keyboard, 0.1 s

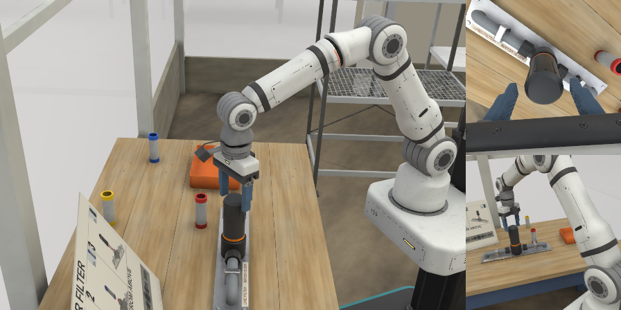R 22 704 1070, 1 100 1, -62 0 79, 72. Camera 1676, 1 48 88, 100 -3 0

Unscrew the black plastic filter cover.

> f9 x6
